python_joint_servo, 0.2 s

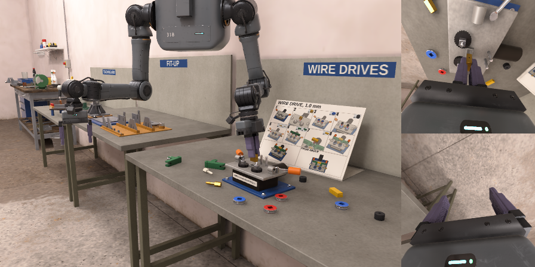R joints -2 0 17 102 10 -98 113, 407 -367 137, 4 1 -100, 65 -76 2, 94. L joints -18 10 5 112 -4 -87 55, 360 347 122, 14 18 -97, -79 62 0, 11. Torso joints 633. Base. Camera 1501 505 442, -93 -29 -21, -30 95 -1
right.servo_j([-0.036, -0.007, 0.291, 1.777, 0.174, -1.709, 1.966])
right.gripper.move(0.094)
left.servo_j([-0.307, 0.169, 0.079, 1.951, -0.068, -1.510, 0.965])
left.gripper.move(0.011)
torso.move(0.633)
base.move(0.000, 0.000, 0.000)

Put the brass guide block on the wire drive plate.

left.servo_j([-0.304, 0.171, 0.076, 1.933, -0.068, -1.500, 0.963])
left.gripper.move(0.000)
